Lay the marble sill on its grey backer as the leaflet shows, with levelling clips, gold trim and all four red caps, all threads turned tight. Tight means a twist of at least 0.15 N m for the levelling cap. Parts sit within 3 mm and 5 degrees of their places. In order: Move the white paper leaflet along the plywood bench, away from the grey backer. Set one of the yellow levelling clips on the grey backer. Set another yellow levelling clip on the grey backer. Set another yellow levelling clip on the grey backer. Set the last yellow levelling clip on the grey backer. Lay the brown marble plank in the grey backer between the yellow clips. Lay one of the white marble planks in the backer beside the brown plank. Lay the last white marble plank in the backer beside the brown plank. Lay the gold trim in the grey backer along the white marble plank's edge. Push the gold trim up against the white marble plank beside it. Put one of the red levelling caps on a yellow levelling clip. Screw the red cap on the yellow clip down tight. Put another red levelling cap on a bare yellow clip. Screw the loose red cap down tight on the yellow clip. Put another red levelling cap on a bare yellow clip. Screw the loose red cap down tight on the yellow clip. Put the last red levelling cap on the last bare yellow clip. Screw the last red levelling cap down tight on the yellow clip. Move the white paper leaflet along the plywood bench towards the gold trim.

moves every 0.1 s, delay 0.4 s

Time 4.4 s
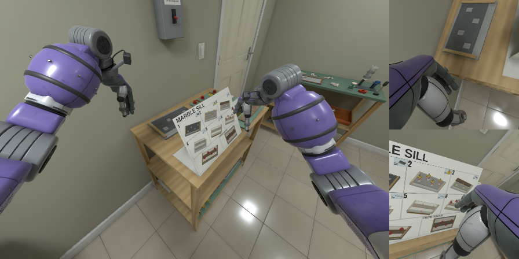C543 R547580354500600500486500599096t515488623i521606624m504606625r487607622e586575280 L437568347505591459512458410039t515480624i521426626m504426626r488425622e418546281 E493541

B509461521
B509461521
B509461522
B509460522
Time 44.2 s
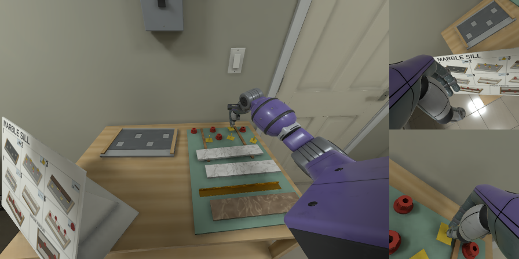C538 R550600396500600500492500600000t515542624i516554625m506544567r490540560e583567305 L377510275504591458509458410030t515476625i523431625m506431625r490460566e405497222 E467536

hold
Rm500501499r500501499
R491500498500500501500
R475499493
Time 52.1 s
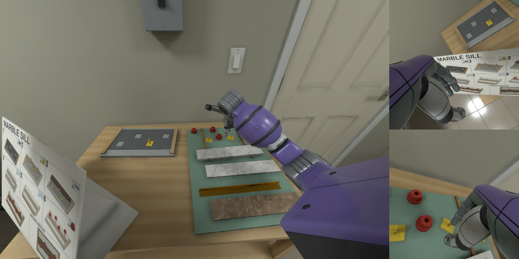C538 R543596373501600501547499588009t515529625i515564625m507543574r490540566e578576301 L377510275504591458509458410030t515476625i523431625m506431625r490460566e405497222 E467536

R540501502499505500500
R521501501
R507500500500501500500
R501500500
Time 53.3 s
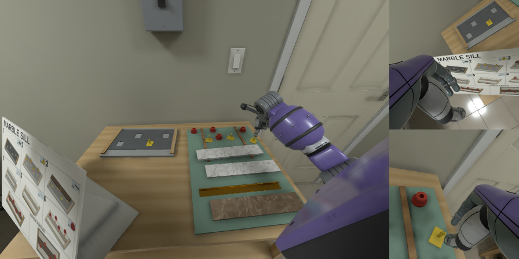C538 R576600376500600500559500580009t515529625i515564625m507543574r490540566e596571291 L377510275504591458509458410030t515476625i523431625m506431625r490460566e405497222 E467536

hold
hold
Rt501507500i501495500
hold
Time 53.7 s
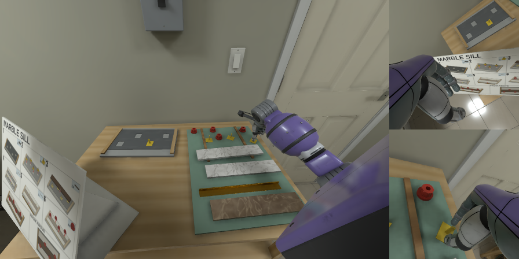C538 R576606376501600500559500581009t515529625i515564625m507543574r490540566e594574290 L377510275504591458509458410030t515476625i523431625m506431625r490460566e405497222 E467536

Rt500507500i500494500
Rt500506500i501495500
Rt500506500i501495500
Rt500506500i501494500
R500498500i500495500
R500494499500500501500t500505498i500496498
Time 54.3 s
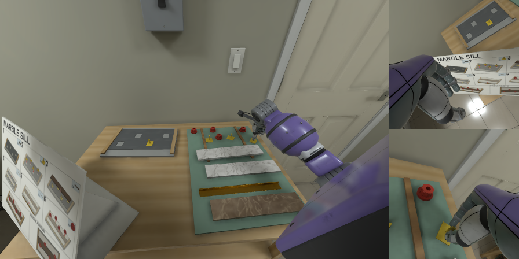C538 R576606376501600500559500581001t515535625i516560626m507543574r490540566e594574290 L377510275504591458509458410030t515476625i523431625m506431625r490460566e405497222 E467536

R500488499t501509496i501492496m500500498r500500498
R500481500t501514495i502489495m500500497r500500497
R500475500t501513495m500500497
R500473500t501512496m500500497r500500497e505487506
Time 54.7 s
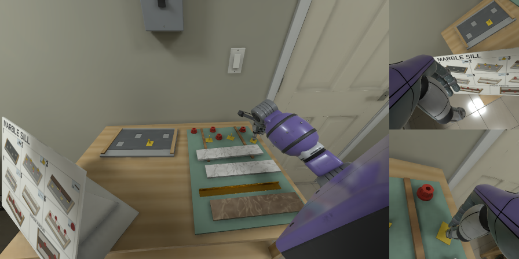C538 R576606376501600500559500581000t515540625i516555626m506543574r490540566e594574290 L377510275504591458509458410030t515476625i523431625m506431625r490460566e405497222 E467536

R500479500t502511496m500500497r500500497
R500489500m500500497
Rm500500497r500501497
hold
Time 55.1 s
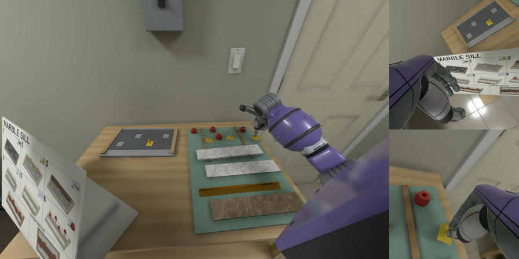C538 R576599376500600500559500581000t515542624i516555625m507543572r490540563e595572291 L377510275504591458509458410030t515476625i523431625m506431625r490460566e405497222 E467536

Rm500500497r500501497
R492500501501499500500
R477499502501497500500m500500497r500501498
R461499503502495500500
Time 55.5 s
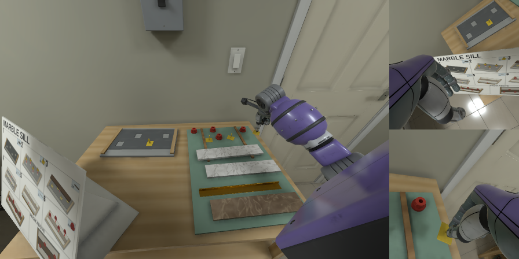C538 R576593376500600500559500581000t515542624i516555625m507543568r490541560e596569293 L377510275504591458509458410030t515476625i523431625m506431625r490460566e405497222 E467536

R449498504502493500500
R445498504502492500500m500501499r500501499
R443498504502492500500
R443498504502492501500
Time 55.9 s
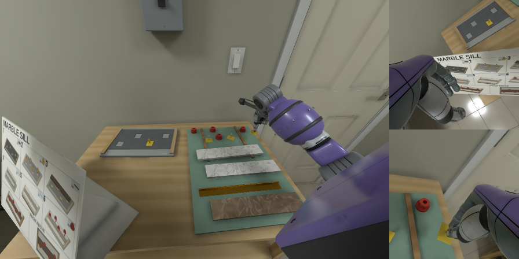C538 R571593376500600501557499582000t515542624i516555625m507544565r490542557e595569294 L377510275504591458509458410030t515476625i523431625m506431625r490460566e405497222 E467536

R442498504502492501500
R443498504502492500500
R442499504503492500500
R442498504503492501500
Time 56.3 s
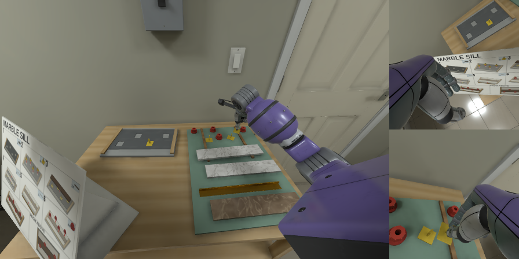C538 R549592377500600504548497588000t515542624i516555625m507544563r490543555e584572301 L377510275504591458509458410030t515476625i523431625m506431625r490460566e405497222 E467536

R443498504502492501500
R443498504502491501500
R443498504502491501500e463495508
R442498504503492501500e462493507
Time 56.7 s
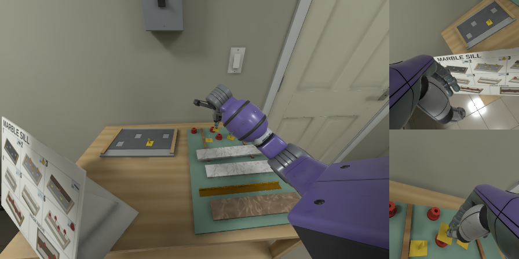C538 R523591379499600507537494593000t515542624i516555625m507545563r490543555e567575307 L377510275504591458509458410030t515476625i523431625m506431625r490460566e405497222 E467536

R443498504503492501500
R444498504502492501500
R443498504502492501500
R448504503502493501500
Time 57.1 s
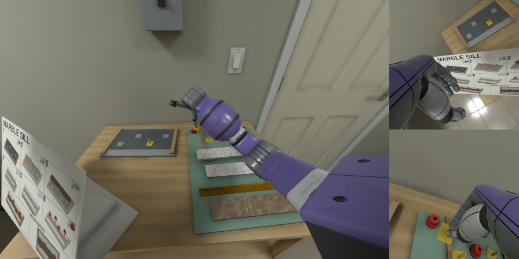C538 R498590380497600509525492596000t515542624i516555625m507545563r490543555e550574311 L377510275504591458509458410030t515476625i523431625m506431625r490460566e405497222 E467536

R457514503502494501500
R473523502502496501500
R489527501501498501500
R498524500
